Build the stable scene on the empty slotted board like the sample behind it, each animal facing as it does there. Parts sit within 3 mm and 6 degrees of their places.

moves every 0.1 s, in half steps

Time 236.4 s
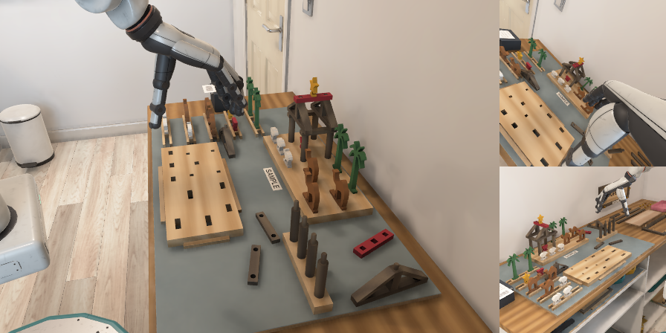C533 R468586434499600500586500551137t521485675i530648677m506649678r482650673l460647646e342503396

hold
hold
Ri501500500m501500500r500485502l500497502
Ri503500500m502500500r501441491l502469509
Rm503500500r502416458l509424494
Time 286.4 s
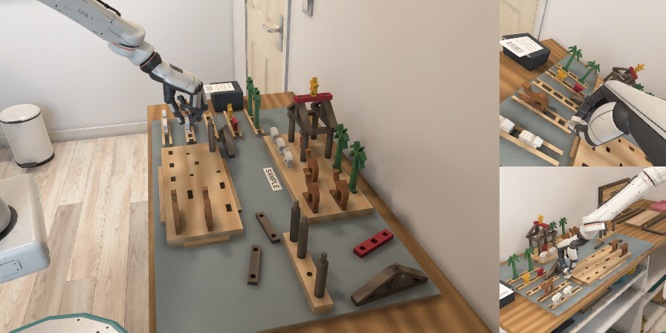C533 R444632519500600500597500524007t521553676i534580678m509582678r486557588l470556579e372512432

R498474402r500501496l501501497
R496484397r500501496l500501497
R498490398
R498492398498500499500r499501496l500501497
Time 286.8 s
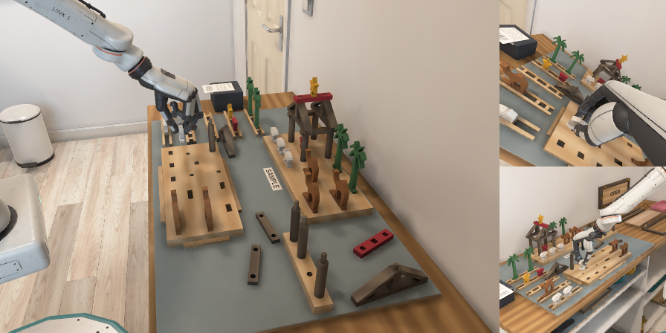C533 R444628497501600501597499524007t521553676i534580678m509582678r486558584l470558576e366505416

R498492398
R496494397r499501497l500501497
R496498397498500499500
R496508401499500497500r500502498l500501498
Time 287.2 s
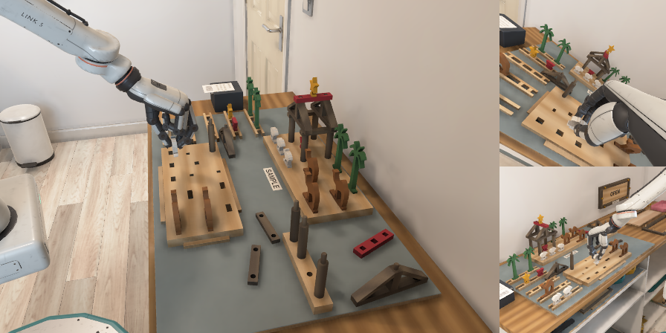C533 R443628475502600501597498525007t521553676i534580678m509582678r486558581l469559573e357503401

R498522414
R498536442
R500538468r500502499
R501528487
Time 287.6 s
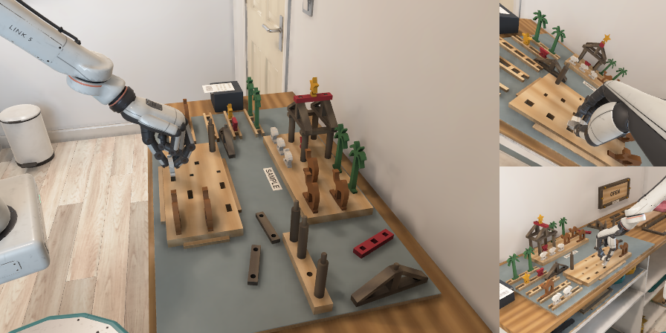C533 R443635464502600501597498525007t521553676i534580678m509582678r486561579l469559572e354503398

R499514497
hold
hold
hold
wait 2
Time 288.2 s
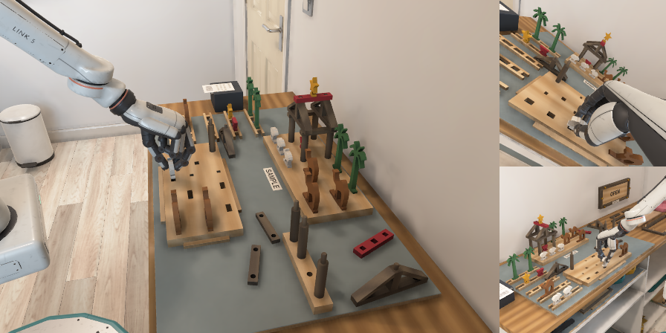C533 R443636464502600500597497524007t521553676i534580678m509582678r486561579l469559572e355503399

R500500500
hold
hold
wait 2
R501500498502502501500
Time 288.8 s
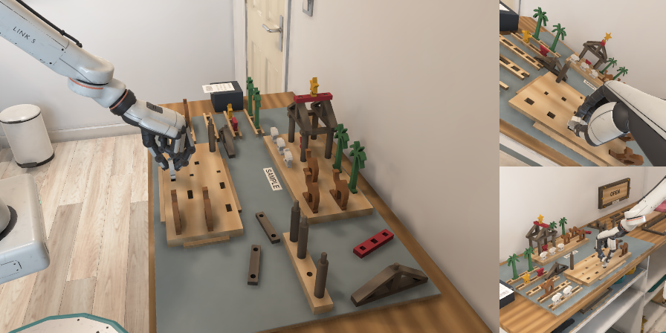C533 R443636464502600500597498524007t521553676i534580678m509582678r486561579l469559572e355503399

R501502498502504501500
hold
R501500498500504500500
R501500498501504503500t502514495
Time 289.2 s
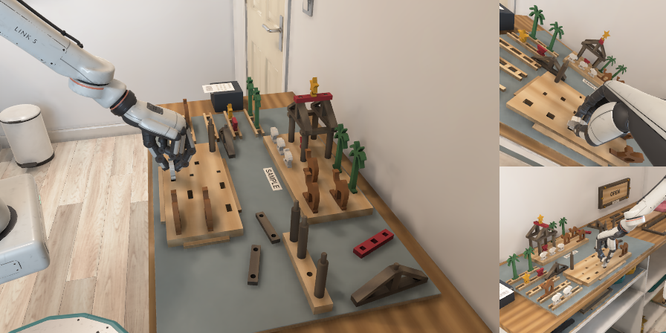C533 R444637464502600501598498521007t521553676i534580678m509582678r486561579l469559572e356503400

R500500500501504503500
hold
R501500498500504500500
hold
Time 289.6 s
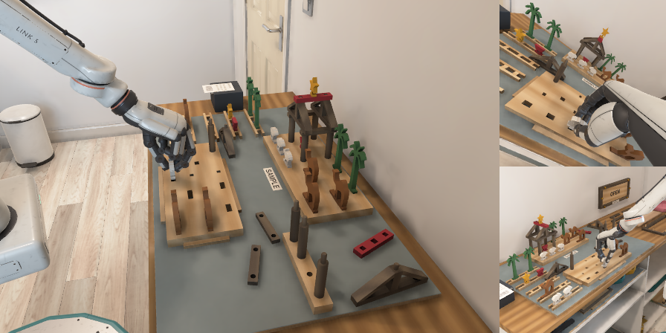C533 R444637464501600501598499518007t521552676i534580678m509582678r486561579l469559572e356503400

R499502497500502500500
R498504499
R500506500
R501506498
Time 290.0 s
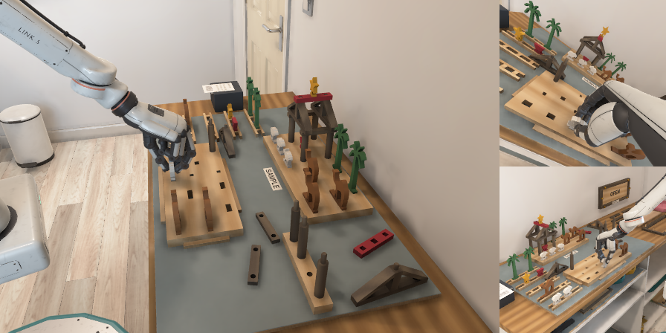C533 R444638464501600501598499518007t521552676i534580678m509582678r486561579l469559572e357503401

R499506497
R499508497
R500510500
R500510500
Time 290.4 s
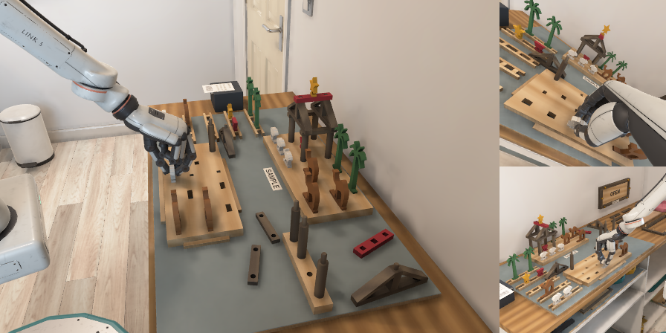C533 R444640464501600501598499518007t521552676i534580678m509582678r486561579l469559572e358503402

R498506499
R499502497502500501500
hold
hold
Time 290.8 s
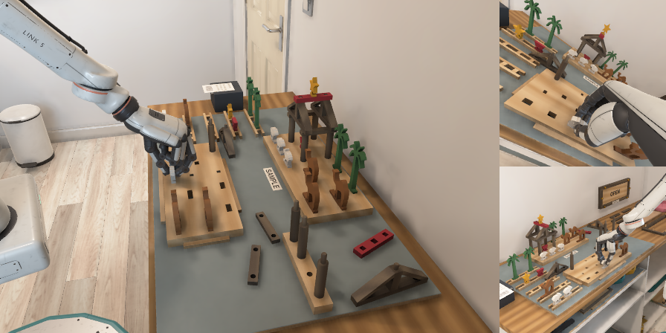C533 R444641464500600502598499518007t522552676i534580678m509581677r486561579l469559572e359503402

Rt502512497i499493498m500495498
Rt501504499i499497499m500498499
Rt500499500i500501500m500501500
Rt500499500
Rt500498500i500502500m500502500
Rt500498500i500502500m500502500
Rt500495500i500506500m500505500r500499501l500499501
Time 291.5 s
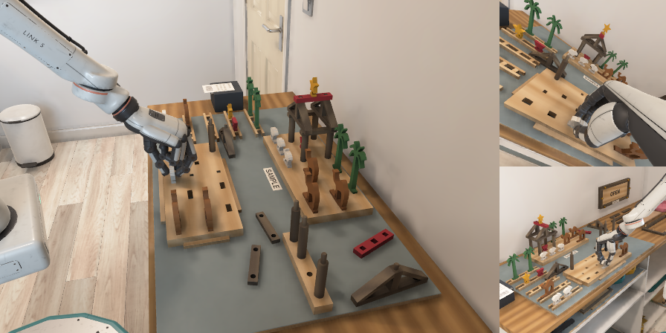C533 R444641464500600502598499518012t521549677i534582678m509584678r486561579l469559572e359503403

Rt500493500i500509500m500508500r500498506l501498505
Rm500506500r500498505l500498504
Rt500496500r500498509l501498508
Rr500499506l500499505
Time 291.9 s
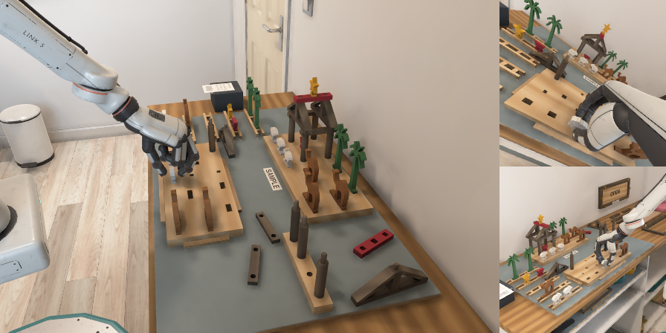C533 R444641464500600502598499518027t521543677i534591678m509591678r486559585l469557577e359503403

Rr499500505l501500505
Rr500500503l500500502
Rr500500503l501500502
R500498500l500500502
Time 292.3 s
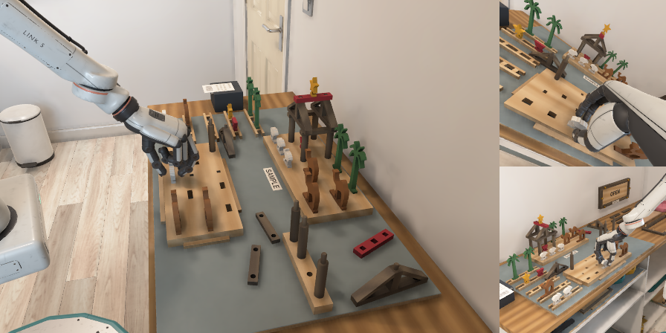C533 R444641464500600502598499518028t521542677i534591678m509591678r486558592l469556582e359503403

R499488502r500499502l501500502
R497474505l501499501
R492458526r500499501l501499501
R487450552
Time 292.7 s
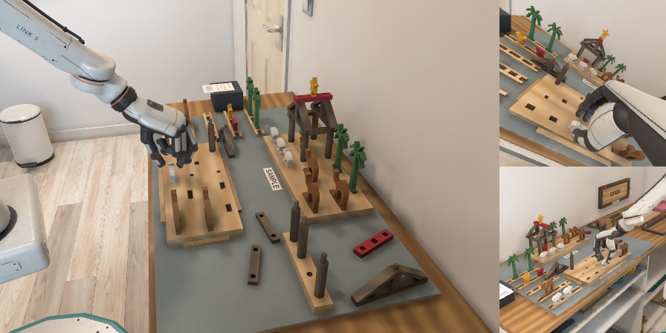C533 R442634468501600502598499518028t521542677i534591678m509591678r486557594l470556584e356503400

R479456578498498499500
R475470594497496501500
R472482602
R472488603501496503500
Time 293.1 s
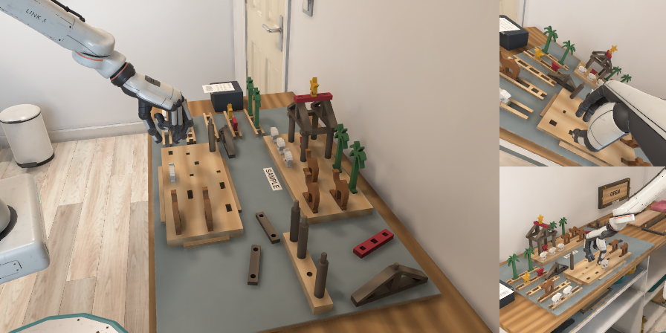C533 R437628489501600500598499519028t521542677i534591678m509591678r486557594l470555584e359503405

R470490607
R472490603502496501500
R473488604
R472488603502496501500
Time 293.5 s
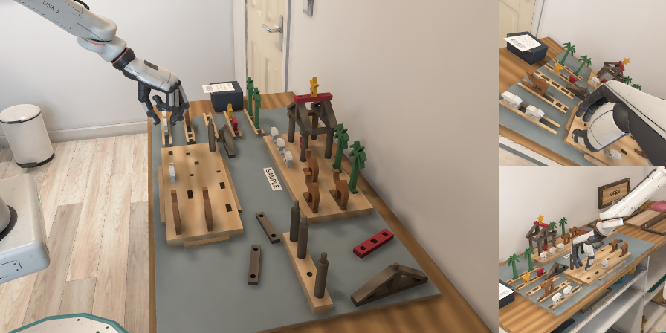C533 R430626512500600500598500521028t521542677i534591678m509591678r486557594l470555584e363506418

R472492603
R472498602500496500500
R476514592
R479528573502498501500
